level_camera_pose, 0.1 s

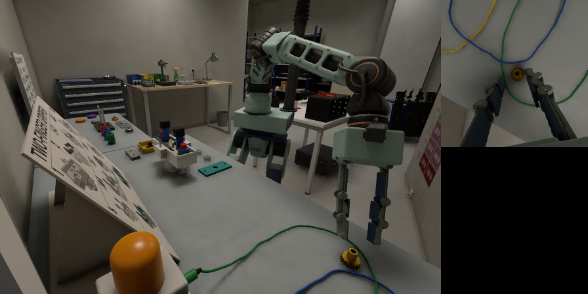R 258 282 294, -10 90 -42, -98 -1 21, 40. Base. Camera 349, 0 38 92, 100 -1 0
R565570324490590458402499521040 B500500500

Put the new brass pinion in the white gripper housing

R564571323490590457402499521040
